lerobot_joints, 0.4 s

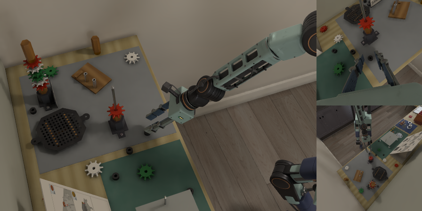R joints 12 35 21 109 -117 3 -79, 669 92 873, 62 18 -77, 28 -96 0, 41. Torso joints 288. Base. Camera 360 806 2111, 21 -52 -83, -93 -37 0
{"j1.pos": 12.0, "j2.pos": 35.4, "j3.pos": 21.4, "j4.pos": 108.7, "j5.pos": -116.6, "j6.pos": 3.0, "j7.pos": -79.4, "grip.pos": 30, "t1.pos": 287.6, "forward.pos": 0.0, "left.pos": 0.0, "turn_left.pos": 0.0}

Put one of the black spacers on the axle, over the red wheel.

{"j1.pos": 17.5, "j2.pos": 43.1, "j3.pos": 29.7, "j4.pos": 106.6, "j5.pos": -122.5, "j6.pos": 9.4, "j7.pos": -78.8, "grip.pos": 30, "t1.pos": 287.6, "forward.pos": 0.0, "left.pos": 0.0, "turn_left.pos": 0.0}
